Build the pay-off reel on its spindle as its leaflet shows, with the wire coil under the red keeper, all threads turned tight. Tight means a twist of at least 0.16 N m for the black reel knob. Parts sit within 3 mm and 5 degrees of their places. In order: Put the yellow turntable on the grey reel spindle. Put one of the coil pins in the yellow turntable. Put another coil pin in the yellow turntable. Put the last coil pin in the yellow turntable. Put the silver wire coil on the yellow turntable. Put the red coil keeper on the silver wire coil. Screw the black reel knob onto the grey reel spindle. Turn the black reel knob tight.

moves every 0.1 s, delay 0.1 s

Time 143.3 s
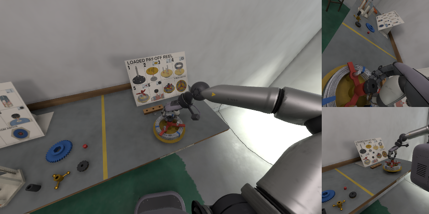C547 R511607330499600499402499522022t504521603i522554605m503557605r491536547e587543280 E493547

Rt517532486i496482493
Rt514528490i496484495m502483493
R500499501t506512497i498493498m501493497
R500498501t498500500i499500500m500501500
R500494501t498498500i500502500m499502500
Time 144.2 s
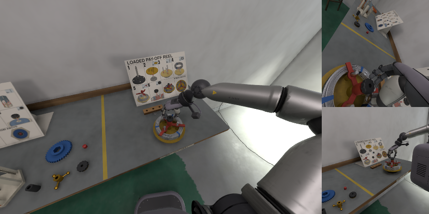C547 R511603331500600500403500523030t505518603i522559606m502560606r491536547e587542278 E493547

R502465486506490500500t506492501i498510500m503508500r501498506
R504470481508485500500t505496501r501498505
R505474476510481500500r500499504
R506477474511478499500t502500500m501501500e518516487
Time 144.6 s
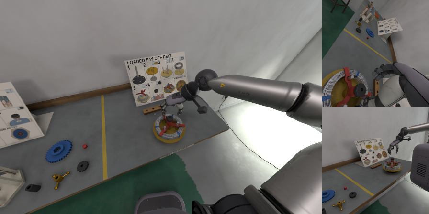C547 R512592327500600505401499514050t510508604i521570605m504570606r492534552e589541274 E493547

R506479473511477499500e518519488
R507480474511478499500r500500501
R507481475510479500500
R505484479508482500500e511513492
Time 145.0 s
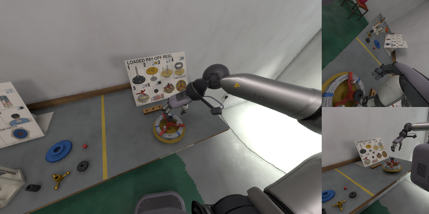C547 R514585319497598518401499489050t512508604i520570605m505571605r492533555e595546270 E493547

R504488484506486500500e508512496
R502493490504492500500e505510499
hold
hold
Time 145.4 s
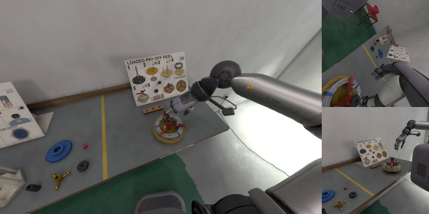C547 R516581314493597525404501472050t512508604i520570605m505571605r492533555e598550268 E493547

hold
hold
hold
hold
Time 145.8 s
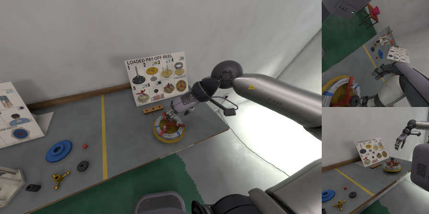C547 R516580313493596526404501471050t512508604i520570605m505571605r492533555e598551268 E493547

hold
hold
hold
hold
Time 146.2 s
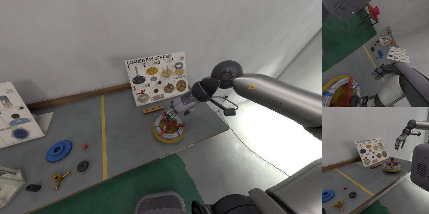C547 R516580313493596526404501471050t512508604i520570605m505571605r492533555e598550268 E493547

done
